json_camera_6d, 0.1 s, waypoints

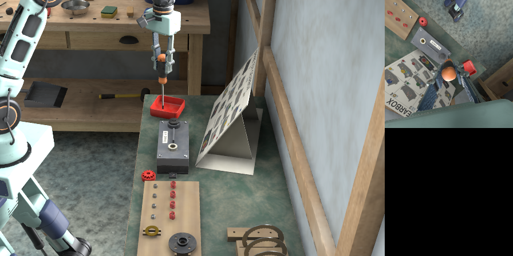R -96 -206 1663, -4 83 56, -83 -34 45, 32. Base. Camera 1051, 3 -83 -56
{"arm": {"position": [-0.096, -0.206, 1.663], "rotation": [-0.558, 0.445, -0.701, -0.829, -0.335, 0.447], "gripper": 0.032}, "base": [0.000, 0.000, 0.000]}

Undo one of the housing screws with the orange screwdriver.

{"arm": {"position": [-0.096, -0.204, 1.666], "rotation": [-0.557, 0.444, -0.702, -0.830, -0.335, 0.447], "gripper": 0.000}, "base": [0.000, 0.000, 0.000]}
